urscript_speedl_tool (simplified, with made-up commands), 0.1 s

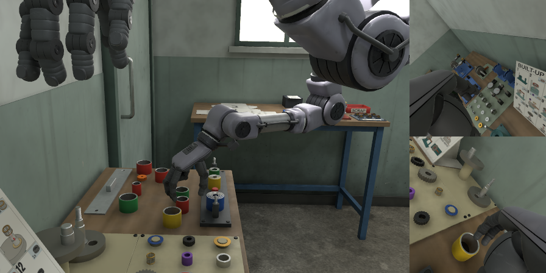R -39 404 856, -3 100 -1, -91 -3 -42, 63, tips 15 8 124, 24 86 125, 5 86 125, -11 40 66, -27 38 59. L -97 19 296, 0 100 0, 22 0 98, 96, tips 15 12 123, 26 -105 124, 5 -106 125, -16 -106 122, -40 -102 103. Base. Camera 484, 1 27 96, 100 -2 0

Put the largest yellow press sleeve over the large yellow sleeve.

right: speedl(in_tool([0.015, 0.112, 0.042, 0.00, 0.00, 0.00]), a=5)
right: rq_move(88)
right: set_thumb([0.000, 0.000, 0.000])
right: set_index([0.000, 0.000, 0.000])
right: set_middle([0.000, 0.000, 0.000])
right: set_ring([0.000, 0.000, 0.000])
right: set_little([0.000, 0.000, 0.000])
left: speedl(in_tool([0.000, 0.000, 0.000, 0.00, 0.00, 0.00]), a=5)
left: rq_move(0)
left: set_thumb([0.000, 0.000, 0.000])
left: set_index([0.000, 0.000, 0.000])
left: set_middle([0.000, 0.000, 0.000])
left: set_ring([0.000, 0.000, 0.000])
left: set_little([0.000, 0.000, 0.000])
set_base([0.000, 0.000, 0.00])
